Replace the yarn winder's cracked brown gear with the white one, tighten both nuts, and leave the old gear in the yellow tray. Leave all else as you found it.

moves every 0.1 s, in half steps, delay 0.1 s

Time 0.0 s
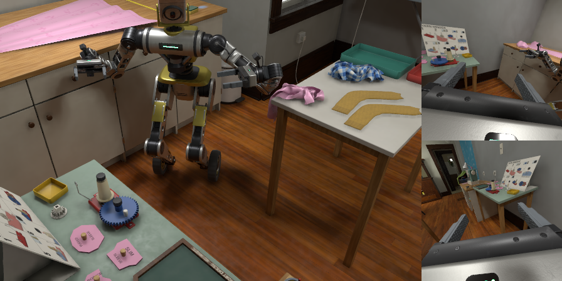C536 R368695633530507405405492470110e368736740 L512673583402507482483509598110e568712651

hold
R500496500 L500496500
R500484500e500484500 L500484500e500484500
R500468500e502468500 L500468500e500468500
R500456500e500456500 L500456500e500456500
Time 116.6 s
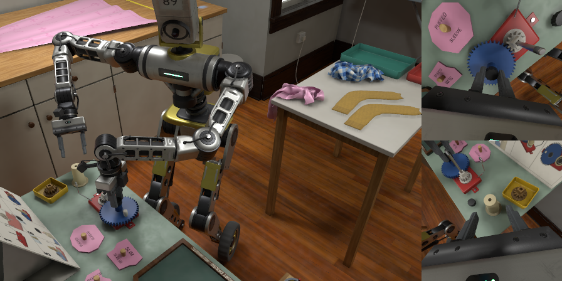C536 R381712513519573435404500471062e356649616 L429719463500600500526500597027e498674479

L500500500500550500500
L500500500500584500500
L500500500500600500500
L500500500500602500500
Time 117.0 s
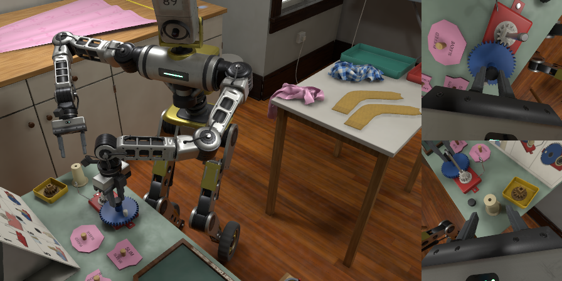C536 R382712513519573435404500471062e356649616 L429719463500600500570500571026e499672479

L500500498500602500500e504484494
L500500498500602500500
L498500498500602500500
L498500498500602500500
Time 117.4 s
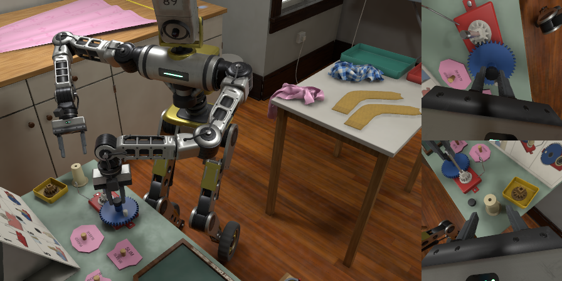C536 R382712513519573435404500471062e356649616 L429719463500600500600500504026e499670478

L498500498500602500500
L498500498498604500500e502482494
L498500498498604500500
L498500498500602500500
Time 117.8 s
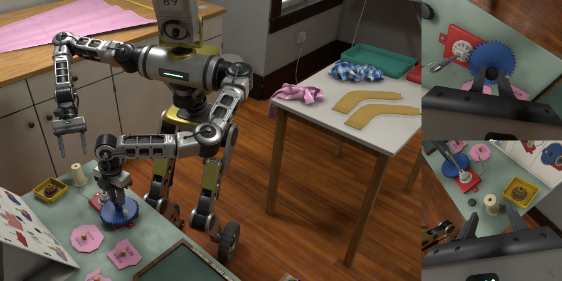C536 R382712513519573435404500471062e356650616 L429719463500600500575500434026e500667477

L496500498500602500500
L496500500498602500500
L496500500500602502500
L496500500500604502500
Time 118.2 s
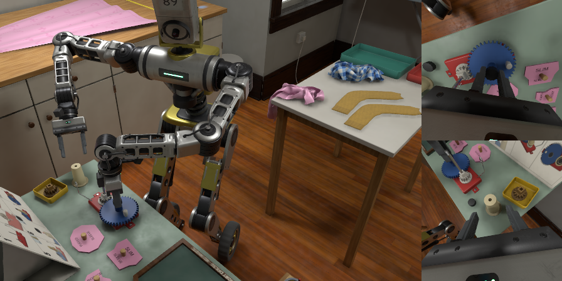C536 R382712513519573435404500471062e356650616 L429719463500600501510501400026e500666477

L496500500498604502500e500486496
L496500500500602502500
L496500500500602500500
L496500502500596502500
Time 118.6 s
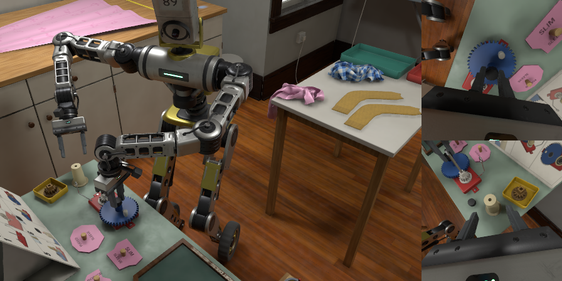C536 R382712513519573435404500471062e356650616 L429719463501600500439501421026e500664476

L496500502500562502500
hold
hold
hold
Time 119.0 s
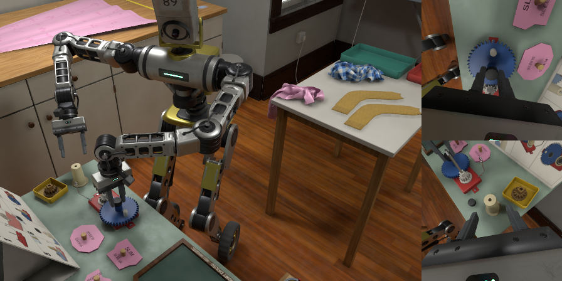C536 R382712513519573435404500471062e356650616 L429719463500600500420500440026e500664476

L496500502500518500500
L496500502500534500500
L496500502500542502500
L496500502500540502500
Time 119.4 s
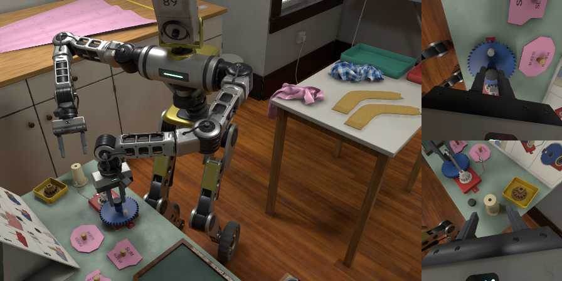C536 R382712513519573435404500471062e356650616 L429719463500600500409500457026e500664476

L498500502500532500500
L500500500500496500500
hold
hold
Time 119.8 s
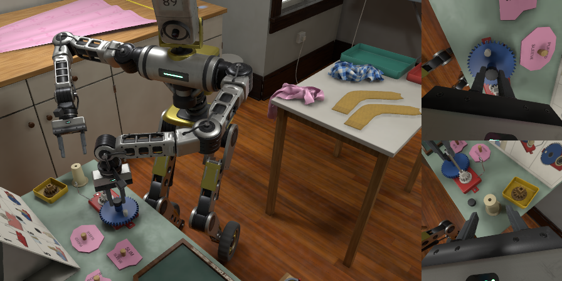C536 R381712513519573435404500471062e356650616 L429719463500600500407500463026e500664476

hold
hold
L500500500500516500500
L498500500500532502500
L498500500500542502500
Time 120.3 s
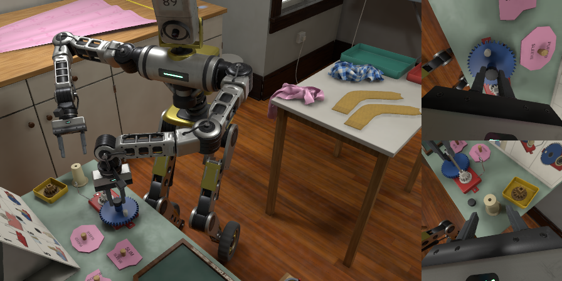C536 R381712513519573435404500471062e356650616 L429719463500600500404500473026e500664476

L498500500500544502500
L498500500500544500500
L500500500500542500500
L500500500500528500500
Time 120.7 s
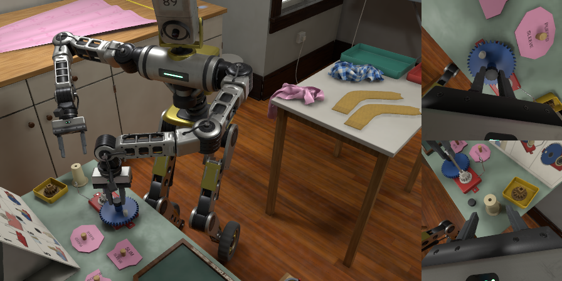C536 R382712513519573435404500471062e356650616 L429719463500600500400500502027e500664476

hold
hold
R502508492 L500500500500502500514
R506518482 L500500500500502500511
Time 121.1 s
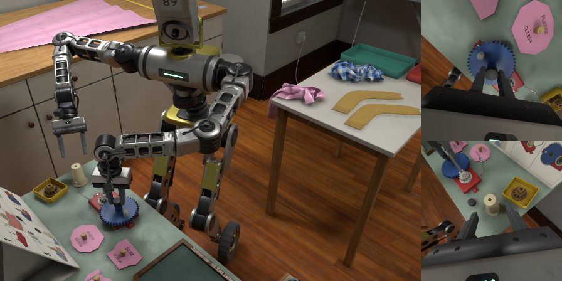C536 R382712512519573435404500471062e356650615 L429719463500600500400500507041e500664476

R510534468
R512546456 L500498500
R514550454 L500490500
R512546458 L500478500498502502500
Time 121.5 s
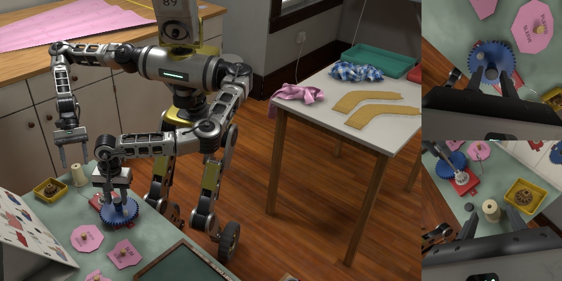C536 R384721504520573435404500471062e353659606 L429718463500600500400500508038e500663476

R508534470 L506456500496510506500
R506522480500500500460 L514442502494522512500e540472482
R504510490500500500460 L528442506488538520500e574476477
R502502496500500500460 L540450510480548528522e602484475
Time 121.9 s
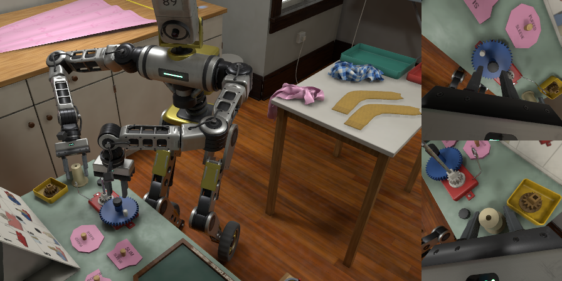C536 R386726499520573435404500471035e352663600 L432708463491599495403492524038e509659473

R500502500500500500490 L550458512476552530500e618494481
R500502502500500500490 L556464514474552528500e616506493
R500502502500500500490 L558468515470552528500e620506503
L560474515466550526500
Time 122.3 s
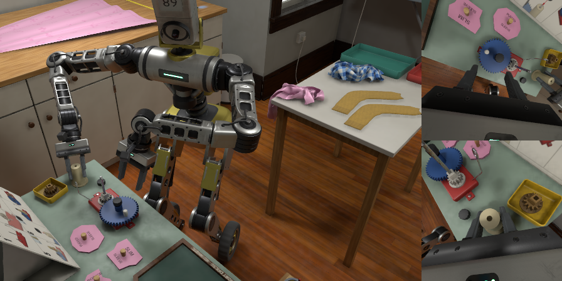C536 R386726499520573435404500471035e352664600 L443699466465592484423482561060e534658470

L560476517462548524500
L560474517460546522500
L558478517462540520500
L552482514468532516500
